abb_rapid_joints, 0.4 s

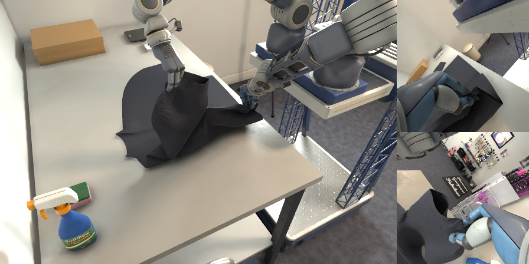R joints 4 47 23 71 23 63 -96, 755 53 318, 0 0 -100, -12 99 0, 0, tips 12 18 104, 16 30 100, 4 31 101, -10 39 103. L joints 46 60 54 142 -58 11 -40, 452 17 128, -9 0 -100, 8 100 -1, 0, tips 13 -29 103, 18 -39 104, 4 -37 104, -9 -34 99. Torso joints 594. Camera 995 675 743, -33 -66 -67, -89 45 -1
T_ROB_R: MoveAbsJ [4.4,46.7,23.0,71.1,23.2,63.3,-95.9], vmax, fine, tool0;
T_ROB_R: g_MoveTo 0.0;
T_ROB_R: Set_thumb [12.5,18.4,104.2];
T_ROB_R: Set_index [16.4,30.2,100.4];
T_ROB_R: Set_middle [4.3,31.2,101.3];
T_ROB_R: Set_ring [-10.4,38.6,102.6];
T_ROB_L: MoveAbsJ [45.6,60.4,54.3,141.7,-57.7,10.7,-40.4], vmax, fine, tool0;
T_ROB_L: g_MoveTo 0.0;
T_ROB_L: Set_thumb [12.7,-28.7,103.3];
T_ROB_L: Set_index [18.2,-38.6,104.3];
T_ROB_L: Set_middle [3.7,-36.7,103.8];
T_ROB_L: Set_ring [-8.7,-34.3,99.3];
Set_torso [593.5];

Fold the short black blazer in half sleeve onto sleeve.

T_ROB_R: MoveAbsJ [11.4,48.2,21.5,63.9,22.4,70.8,-97.1], vmax, fine, tool0;
T_ROB_R: Set_thumb [17.4,56.9,85.7];
T_ROB_R: Set_index [14.1,15.5,89.3];
T_ROB_R: Set_middle [4.9,25.8,97.8];
T_ROB_R: Set_ring [-10.3,39.4,102.5];
T_ROB_L: MoveAbsJ [41.2,58.6,60.1,138.5,-53.1,12.9,-36.9], vmax, fine, tool0;
T_ROB_L: Set_thumb [19.0,-66.3,80.1];
T_ROB_L: Set_index [13.2,-15.0,88.7];
T_ROB_L: Set_middle [4.8,-26.8,97.5];
T_ROB_L: Set_ring [-8.8,-34.3,99.3];
